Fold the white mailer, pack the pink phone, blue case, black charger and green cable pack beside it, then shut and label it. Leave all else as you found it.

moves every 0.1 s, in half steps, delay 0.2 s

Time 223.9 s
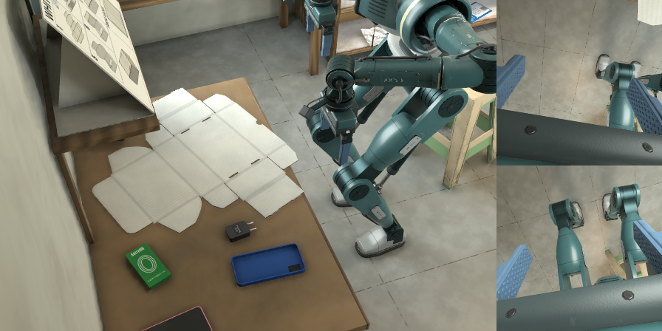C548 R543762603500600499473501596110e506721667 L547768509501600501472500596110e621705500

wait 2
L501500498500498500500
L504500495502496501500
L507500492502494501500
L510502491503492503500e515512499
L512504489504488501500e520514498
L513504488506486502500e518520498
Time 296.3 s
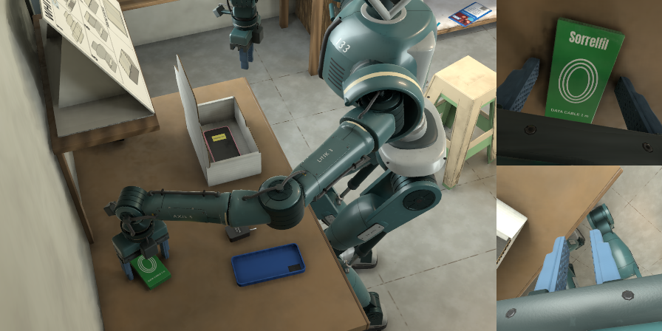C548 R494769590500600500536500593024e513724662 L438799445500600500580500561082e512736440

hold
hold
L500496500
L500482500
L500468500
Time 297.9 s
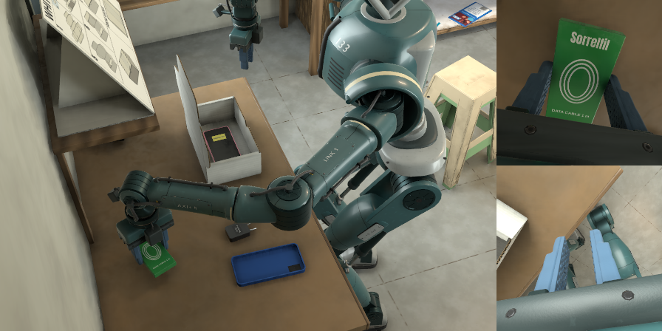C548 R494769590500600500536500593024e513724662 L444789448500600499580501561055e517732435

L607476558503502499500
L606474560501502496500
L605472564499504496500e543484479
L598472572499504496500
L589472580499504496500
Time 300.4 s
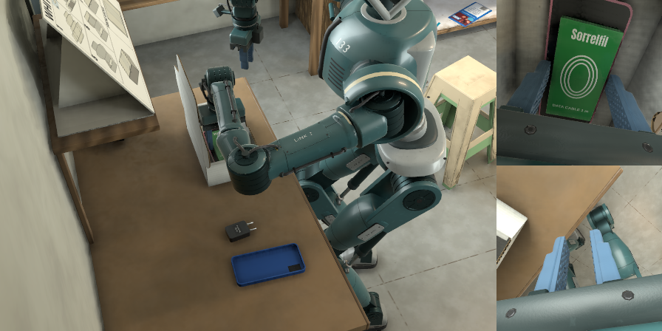C548 R494769590500600500536500593024e513723662 L479795536500600500595500531065e497738463

hold
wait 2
L501474498e498482499
L503444497499498502500e498466495
L507430492499494504500e499460491
L514434484499488504500
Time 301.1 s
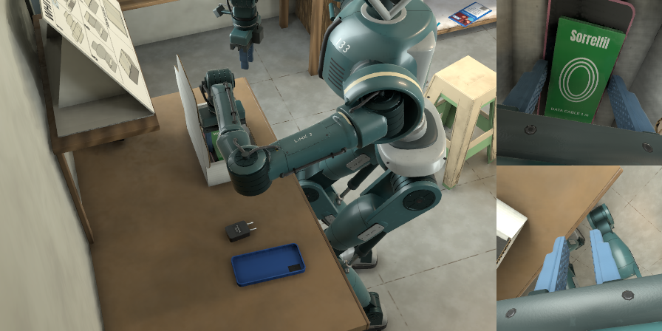C548 R494769590500600500536500593024e513723662 L479794536500600500595500531066e497738463

L525440471498480506500
L537446454499470508537
L548454436499460510500
L552464423499454510500
L544480416499452508500
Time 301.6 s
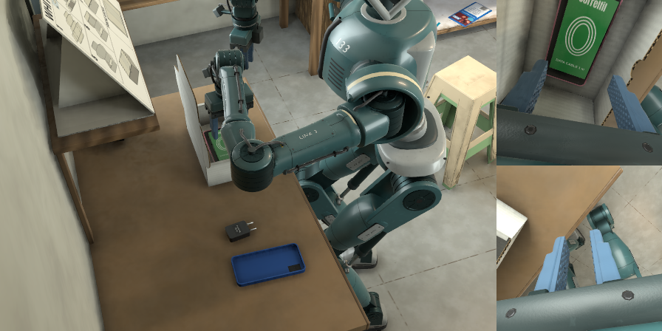C548 R494769590500600500536500593024e513723662 L485777530495600498589505545071e499729457

L533494412501454503500
L521510404503456497500
L513522396505456493500
L510530391505454493500e604506426
L510532391505456493500e612500433
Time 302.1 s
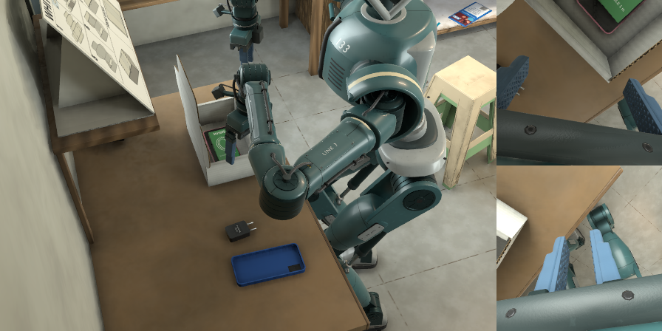C548 R494769590500600500536500593024e513723662 L495773506491599495562509578103e516727436

L515532389506454496500
L524532390503454497500
L527532391503454499500
L527530393503454499500
L526530390503454499500
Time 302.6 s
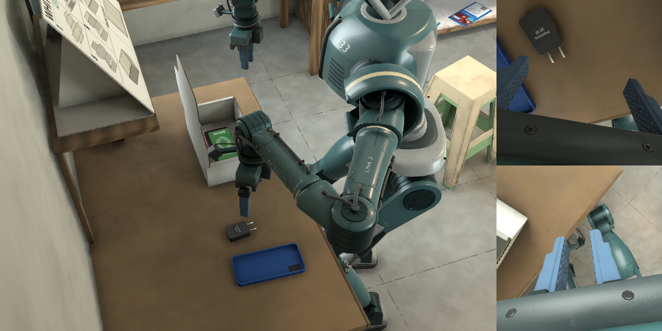C548 R494769590500600500536500593024e513723662 L499781477498600498524502597103e547728419

L524530394503454499500
L520526412501462498500
L516518436501472498500
L508510465500484500500
L504504489
